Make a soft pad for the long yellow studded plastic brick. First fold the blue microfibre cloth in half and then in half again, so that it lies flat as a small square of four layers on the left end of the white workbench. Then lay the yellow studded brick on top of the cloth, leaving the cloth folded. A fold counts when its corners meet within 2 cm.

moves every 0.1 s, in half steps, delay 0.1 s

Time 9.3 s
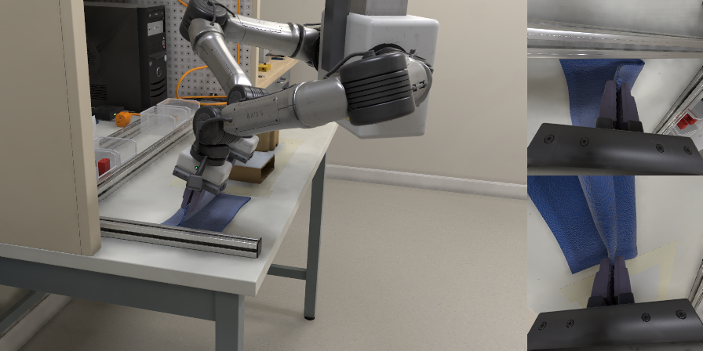C520 R482614564466593510410464526004e464533624 L469614517466594510410465525004e548543468

R544546487505500514500e532522441 L544546487504500512500
R528540491502500511500e517538461 L530540491502500511500
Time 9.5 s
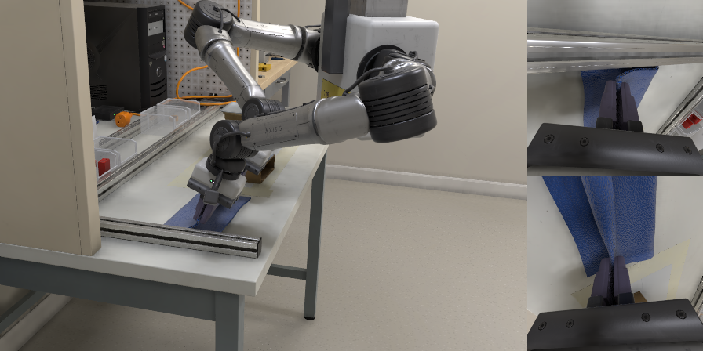C520 R486618563462592511412461526004e466534621 L473618516463592511411461525004e551545467

R515538494503500508500e505550479 L518538495501500509500
R506522498501500504500e500532493 L506522498502500506500
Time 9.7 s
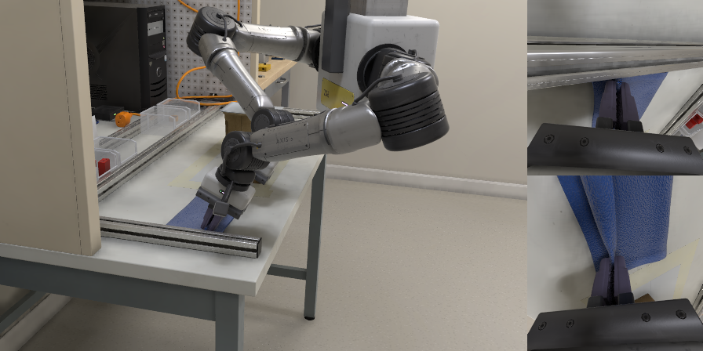C520 R488622562459591512413458525004e468538616 L476622515460591512413458524004e555548465

Re501512497 L502508499
hold
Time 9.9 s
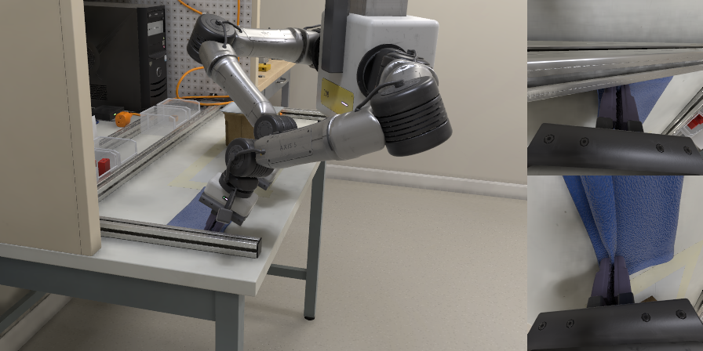C520 R489624562458590512414456525004e468542615 L477624515458590512413456524004e556549465

hold
R500500500500500500518 L498500501500500500518
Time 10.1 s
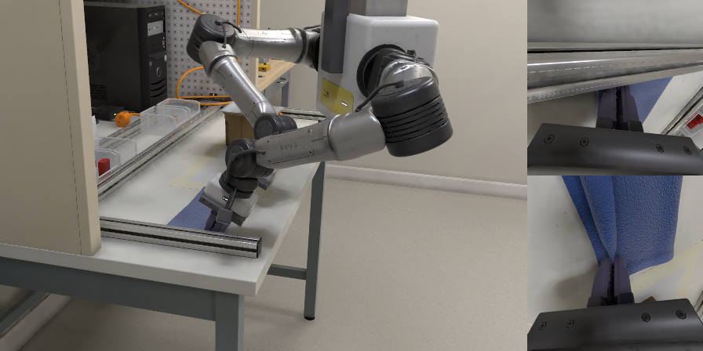C520 R489624562458590512414456525004e468542615 L477624515458590512413457524004e557549465

hold
R500500500
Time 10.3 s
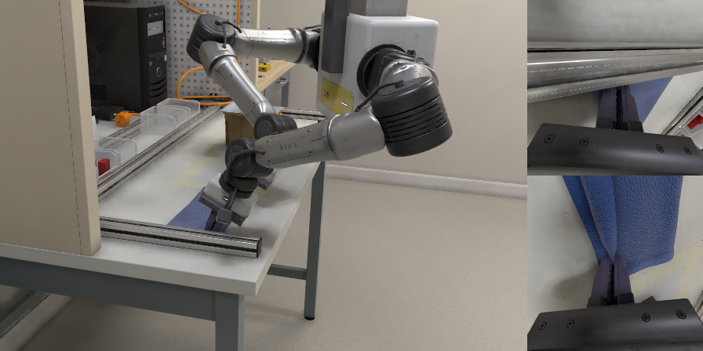C520 R489624562458590512414457525004e468542615 L477624515458590512413457524004e556549465

hold
hold
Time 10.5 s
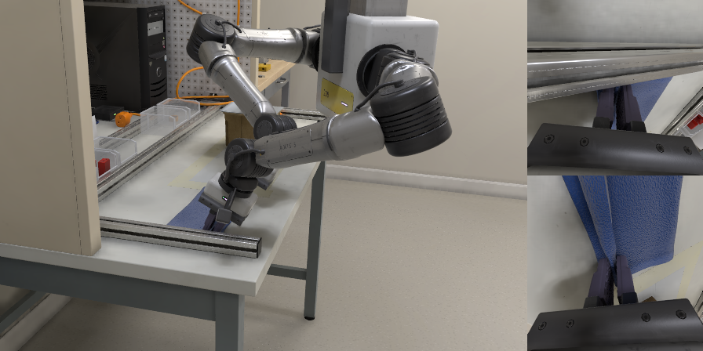C520 R489624562458590512414457525018e468542615 L476624515458590512413457524017e556549465

hold
R502498499 L502498499
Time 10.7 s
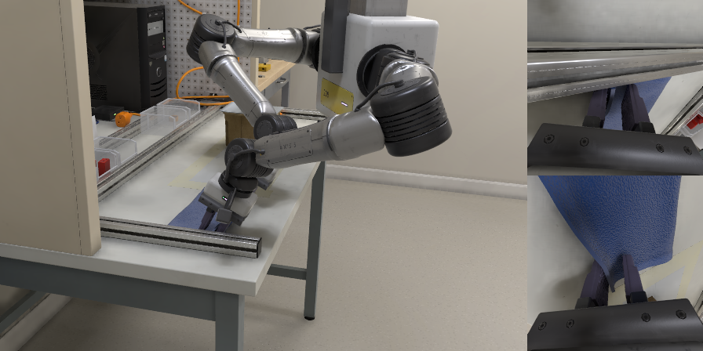C520 R489624562458590512414456525022e468542615 L476624515458590512413457524022e556549465

R511490498e497510502 L511490498
R518480495e495518503 L518480495
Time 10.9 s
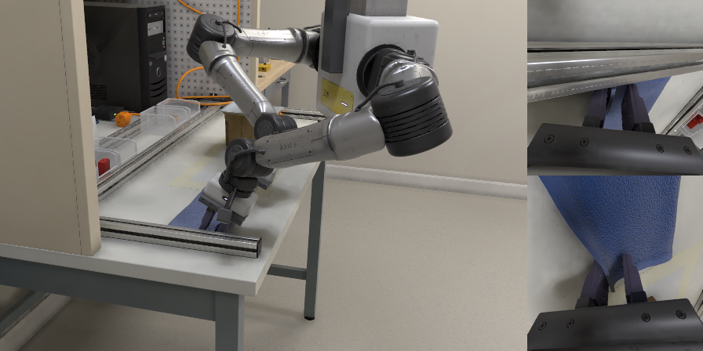C520 R490623561458590512414456525022e468543615 L477623514458590512413456524022e557549465

R523468494e498506501 L524466493
R520452498500504500532 L524456496500502500518
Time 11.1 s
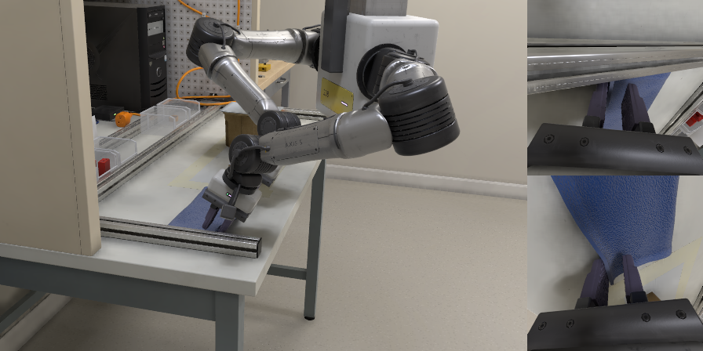C520 R492620561458590512414456525022e468544615 L480620514458590512413456524022e561548464

R513434523496522501500 L517458510495514496500
R502422552490542500500 L509468528489528495500
